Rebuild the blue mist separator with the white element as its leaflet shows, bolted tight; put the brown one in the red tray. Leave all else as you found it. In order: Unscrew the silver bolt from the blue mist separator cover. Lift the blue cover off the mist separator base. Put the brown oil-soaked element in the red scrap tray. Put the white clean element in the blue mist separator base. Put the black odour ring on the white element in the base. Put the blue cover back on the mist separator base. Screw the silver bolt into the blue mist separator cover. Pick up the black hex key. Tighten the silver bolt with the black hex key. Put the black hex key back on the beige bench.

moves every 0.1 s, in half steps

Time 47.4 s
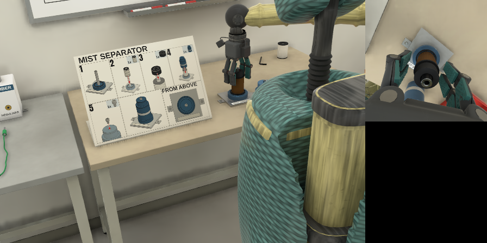C529 R542654602500600500575500566071e661597586

R500502500
R498500500500500500464
hold
hold
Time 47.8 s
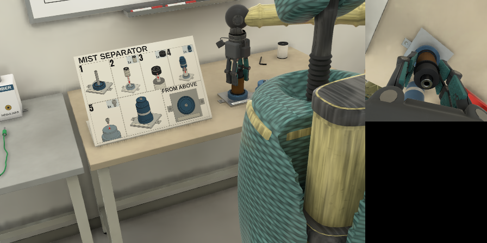C529 R541654602500600500575500566045e661597586

hold
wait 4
R502498499
hold
hold
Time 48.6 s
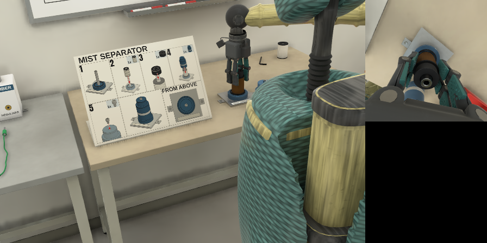C529 R542654602500600500575500566045e661597586

R500486498
R500470498
R500446498
R500426498e497478493
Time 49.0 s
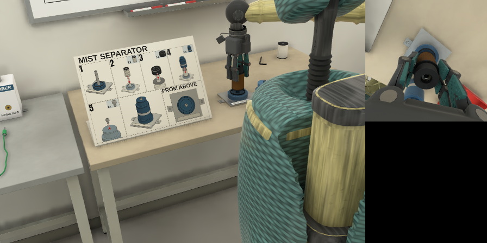C529 R542648602500600500575500566045e661594585

R500408498e494468490
R500400498e493460488
R502402499500500500500
R511414498500502500500
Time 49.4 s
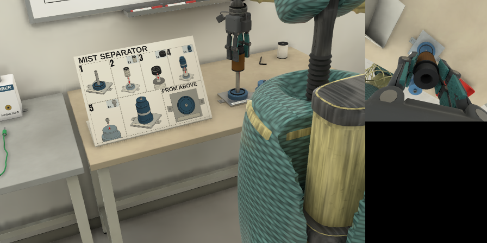C529 R542628602500600500575500566045e660587583

R529444501500508500500
R547472501500514500500
R566506501500518500500
R582530503500522500500
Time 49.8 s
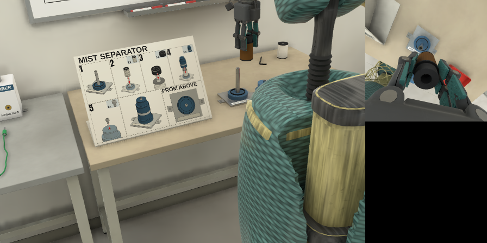C529 R552621602500600500581500559045e668585578

R588542502500524500500
R588544502500524500500
R586542502500524498500
R586542502499524498500
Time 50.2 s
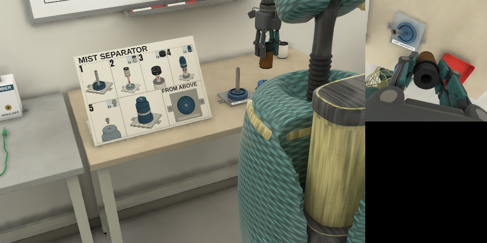C529 R570631603500600500590500544045e686592572

R588542502498524500500e575546462
R588542502500524500500e573548460
R588542502500524498500e572544456
R586540500500522498500e566542454
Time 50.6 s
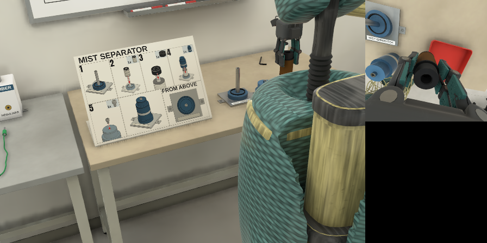C529 R589640603500600500596500527045e702602563

R580538501500522500500
R572534501500520500500
R551526502500514498500
R531514499500508498500
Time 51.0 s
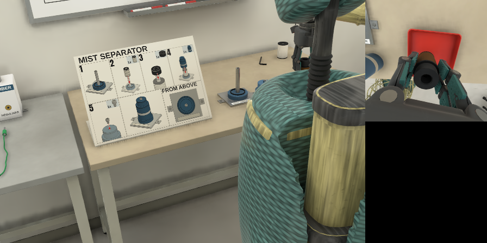C529 R605647604499600500599500514045e713610554

R513504499
R504500499500502500500
hold
hold
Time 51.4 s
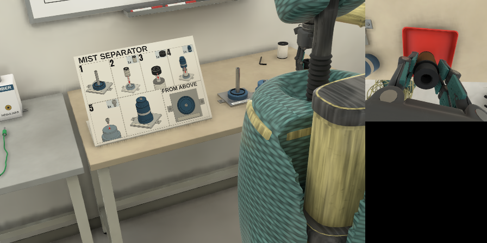C529 R607648604500600500599500511045e714611552

R498508500
R498522500
R498536500
R498542500
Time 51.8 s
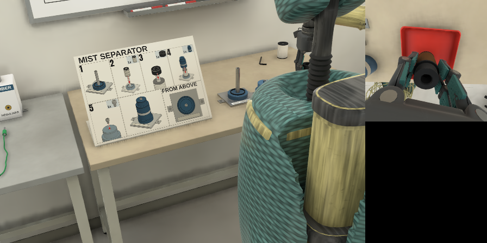C529 R606653604500600500599500511045e715612552

R498536500
R498524500500500500500
R499514498
R500508498
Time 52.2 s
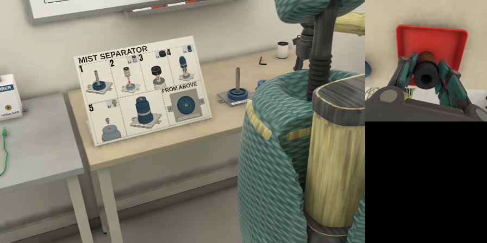C529 R606659604500600500599500511045e715614552

R500504498
hold
hold
R500500500
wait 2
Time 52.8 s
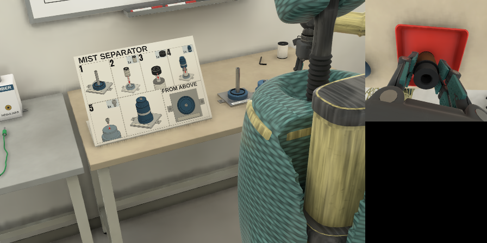C529 R606659604500600500599500511045e715614552

hold
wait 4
R498500500500500500527
hold
hold
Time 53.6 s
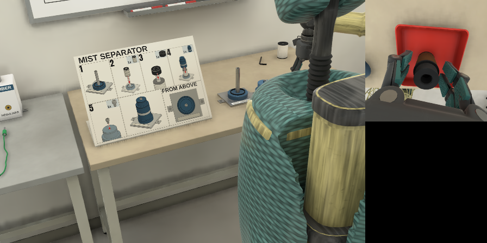C529 R606659604500600500599500511072e715614552

hold
R500496498
R500486498
R498472500
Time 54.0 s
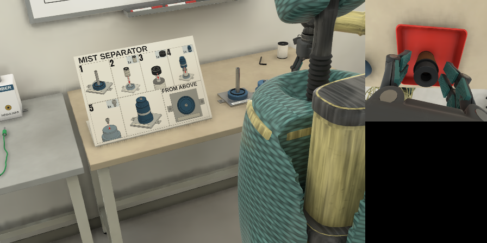C529 R607657604500600500599500511072e715614552

R497452505
R498440518
R499446539
R498462561
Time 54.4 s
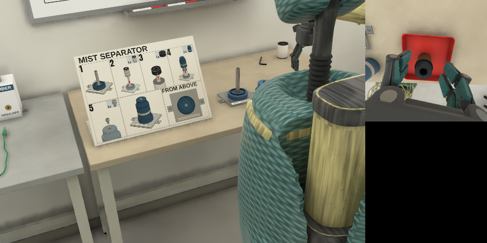C529 R606646610500600500599500512072e713609554

R497482582
R496494594
R497502600
R497504600502502499500e455496541
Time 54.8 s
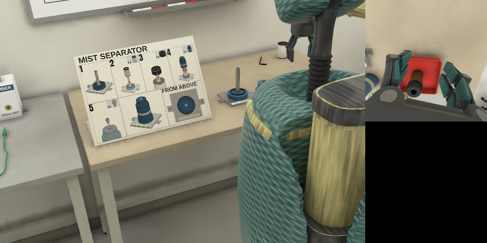C529 R606645630500600499599500511072e705606561

R497504600e453496540
R497504600
R497502600
R495502600
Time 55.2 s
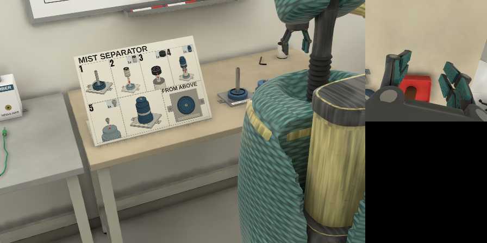C529 R605646651500600499599500511072e695604569

R497504600
R497504600502502499500
R497504600
R497502600
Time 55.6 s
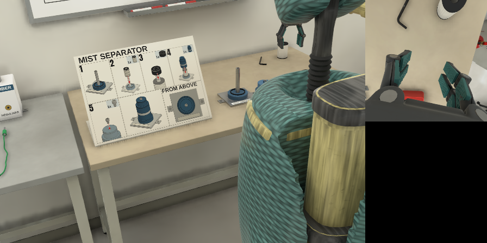C529 R604646673500600499600500510072e681602578

R496502602
R495504598
R497502592
R498502580
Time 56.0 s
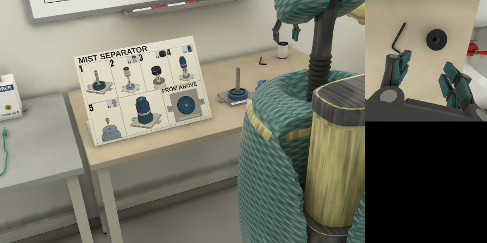C529 R604647693500600499600501510072e663602587

R498500559
R498502536
R498500516
hold
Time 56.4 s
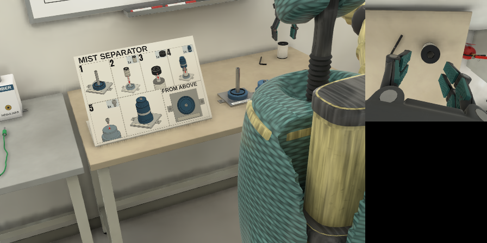C529 R604647700500600500600500510072e652603591

hold
R500498502
R501500513
R503504523
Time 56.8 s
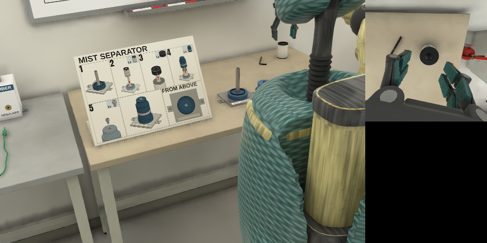C529 R604647702500600500600500510072e651603591

R501518523
R502534517
R502546509
R500548502
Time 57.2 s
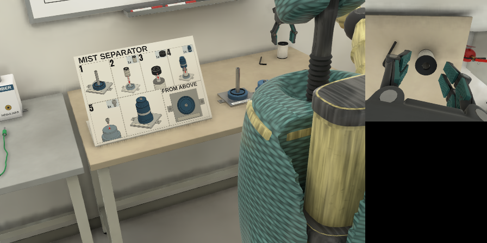C529 R605656705500600500600500510072e647607593

R498536500
R498520500
hold
R500502498
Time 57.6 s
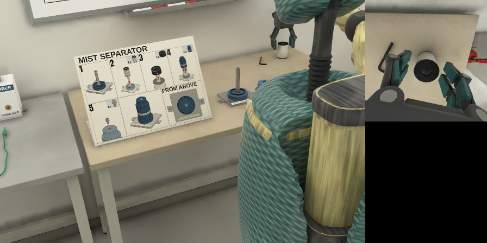C529 R604660706500600500600500510072e648609593

R500500498500500500464
hold
R498498500
hold
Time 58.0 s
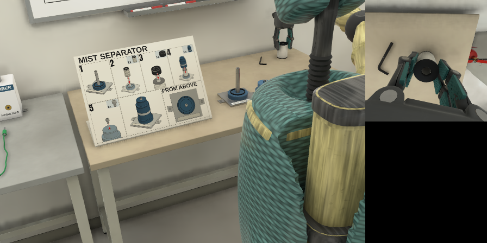C529 R604660705500600500600500510045e648609593

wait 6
R499486498
R497472493
R491458477500498500500
R487454460500494500500
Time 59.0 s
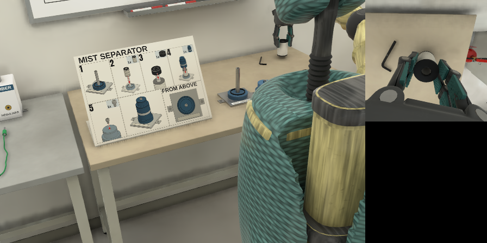C529 R604655704500600500599500510045e650607592

R480456436500490500500
R473464415498488500500e570484473
R467470406498486501500
R463472403498484501500
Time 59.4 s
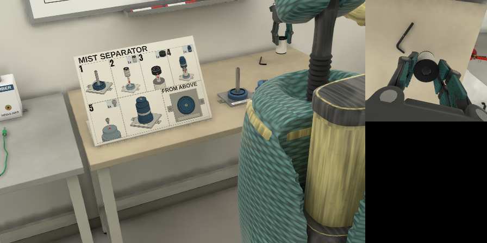C529 R599647687500600501598499519045e664603586

R463474403498484501500
R461472404498484501500
R459472406496486501500
R456472407496486501500
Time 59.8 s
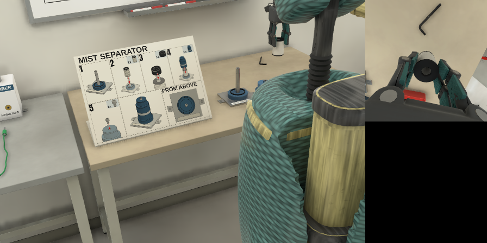C529 R591642667500600501596500530045e674600581

R452472408498484500500
R451472412498484500500
R449472414498486500500
R444472415498486501500
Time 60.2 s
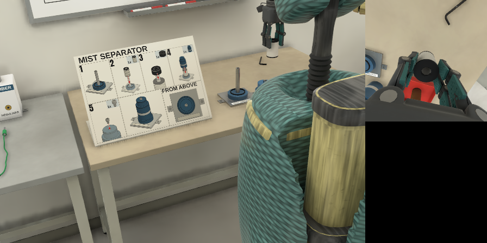C529 R581636648501600501592499540045e678596578

R442472416498484501500
R437472417498484501500
R435472421498484500500e480484506
R433472420498486500500e473484508
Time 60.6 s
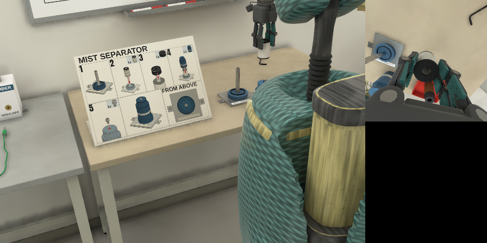C529 R569630631500600501587500550045e675592578

R430474422498486500500
R430474424498484500500
R425476425498484501500
R426482429500486502500
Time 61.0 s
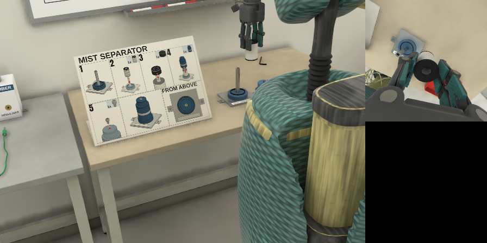C529 R554625614500600500581500559045e668587579

R433492435500486502500
R443500445500488500500
R463510465498492500500
R478518478
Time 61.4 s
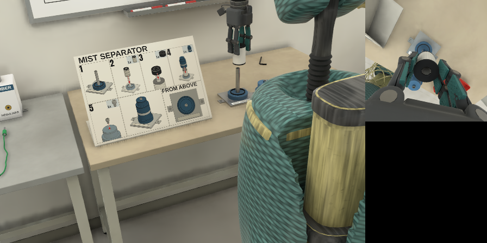C529 R542625603501600500575499566045e660584581

R492522492
R497520497
R498514500
R500510500
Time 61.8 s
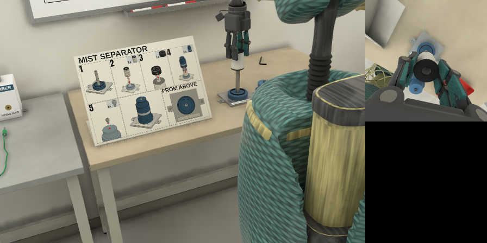C529 R541629602501600500575500566045e659585582

hold
hold
R498500500
hold
R498502500
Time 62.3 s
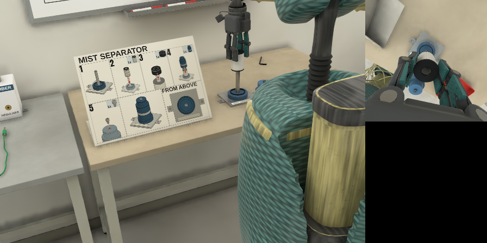C529 R541630602501600500575500566045e659585582

R498514500
R498530500
R500550500501498502500
R500562500e508534510
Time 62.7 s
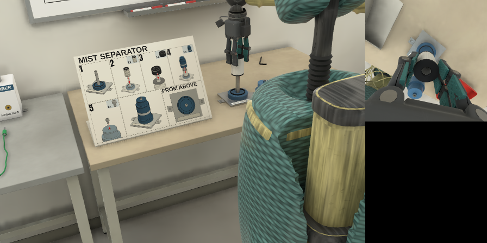C529 R541636602500600500575500566045e660588583

R498564500
R498564500
R498556500
R498546500
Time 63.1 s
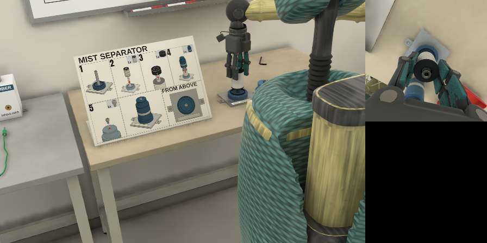C529 R542650602500600500575500567045e661594585

R500530500
R500516500
R498506500
hold
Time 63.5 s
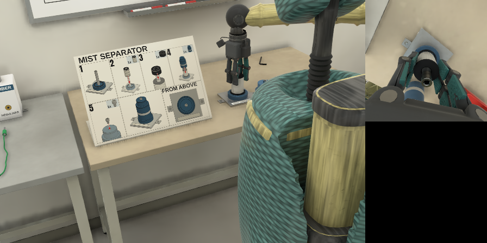C529 R541654602500600500575500567045e661596585

hold
R500500500
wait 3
R498500500500500500527
hold
hold
